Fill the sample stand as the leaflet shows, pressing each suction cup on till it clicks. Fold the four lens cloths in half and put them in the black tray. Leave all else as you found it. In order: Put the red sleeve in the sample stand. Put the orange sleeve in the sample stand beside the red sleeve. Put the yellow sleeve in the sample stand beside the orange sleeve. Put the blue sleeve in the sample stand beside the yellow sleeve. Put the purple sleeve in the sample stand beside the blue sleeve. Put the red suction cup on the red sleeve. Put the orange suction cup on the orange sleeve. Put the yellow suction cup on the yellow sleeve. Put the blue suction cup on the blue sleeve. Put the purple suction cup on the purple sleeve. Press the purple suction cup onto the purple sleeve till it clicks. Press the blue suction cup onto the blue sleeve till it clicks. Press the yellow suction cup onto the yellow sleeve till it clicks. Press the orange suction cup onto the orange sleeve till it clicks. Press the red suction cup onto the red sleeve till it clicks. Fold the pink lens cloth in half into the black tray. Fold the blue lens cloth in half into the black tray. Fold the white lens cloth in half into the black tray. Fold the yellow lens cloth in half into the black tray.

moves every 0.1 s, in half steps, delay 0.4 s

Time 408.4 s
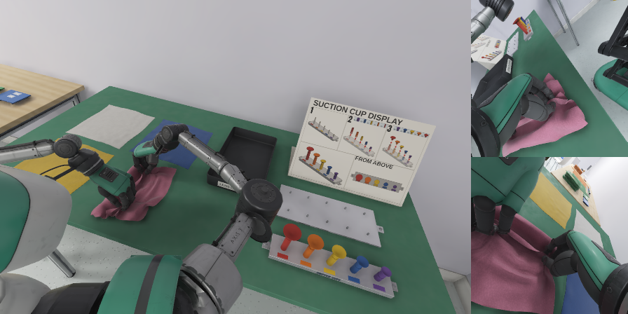C542 R439649393496600503403495525000t523544621i525557625m505539621r487547622l472549610e524603329 L430649353502600500403502524000t516460622i521444625m504450625r487451622l472449610e331601324

L496508499t500489496r500501500l500501500
hold
hold
L496506501
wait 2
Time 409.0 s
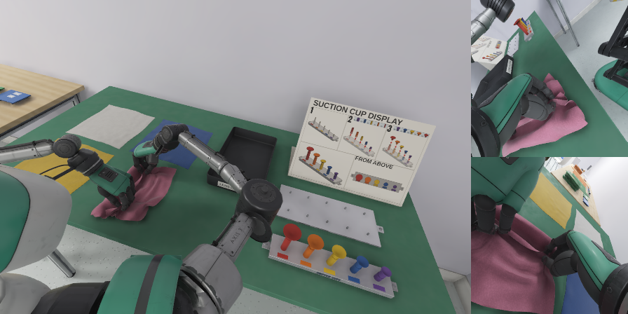C542 R439648393496600503403495525000t523544621i525557625m505539621r487547622l472549610e524603329 L430649353503600500403503525000t516460622i521444625m503451625r487453622l472451610e331601324

R500498500 L496502501
R500492500499502498500 L496498501
R498484501497504497500 L498488501501502502500
R498474501497504497500i494479490 L500476500501504502500
R500468500497504497500i494478490 L502468499499506503500m501507497
R502466499496504495500 L502466499499506503500
R503458501 L502460499
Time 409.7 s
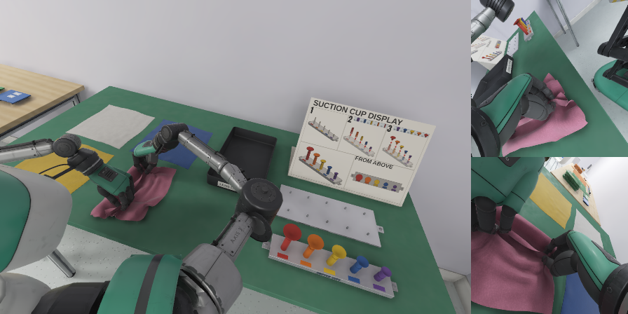C542 R439648393497600503404496526000t522545620i526557625m505538620r487547622l472549610e524603329 L429648353502600500403502525000t516460622i521444625m503451626r487453622l472451610e331601324

R504448501499502498500i498476489 L500450500501502502500i500508497
R506442498i499476489 L499442498e503470503
R506440498 L501438497
R506438498e500470500 L501436497
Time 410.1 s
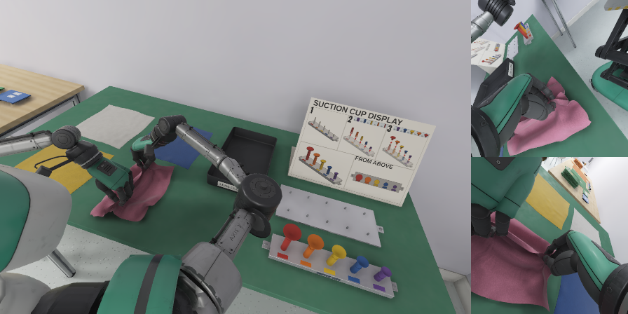C542 R439641392500600500404500529000t520547620i521558626m505538620r487547622l472549610e523600330 L429642353501600499404501528000t516460622i521444625m503451626r487453622l472451610e333599325

R506438498 L500436500
R506440500 L500436500
R504446499 L499442498
R504458499 L501456497
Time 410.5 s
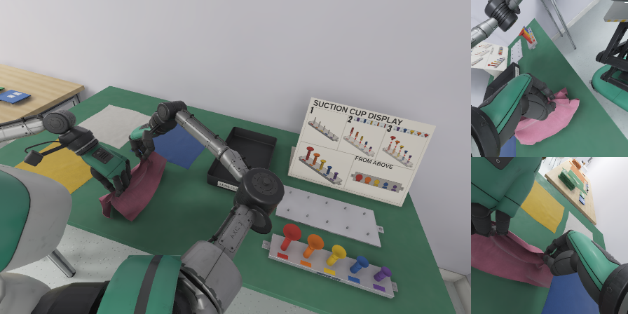C542 R440629392500600500404500529000t520547620i521558626m505538620r487547622l472549610e522596330 L429630353500600500404500529000t516460622i521445625m503451626r487453622l472451610e333593325

R503472501 L500470500
R503488501 L500486500
hold
hold
